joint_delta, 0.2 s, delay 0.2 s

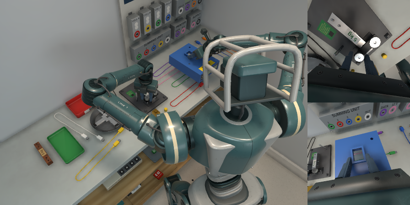R joints 115 34 -115 101 -105 42 49, 585 -73 180, 61 34 -71, 49 -87 1, 41. L joints 109 47 -118 106 -81 74 24, 447 216 65, 0 0 -100, -52 -85 0, 35. Torso joints 363. Base. Camera -384 357 1003, 64 -14 -76, -23 -97 -2

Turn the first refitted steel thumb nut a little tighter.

R501501500501500501500490 L501501500502500500501465 B500500500
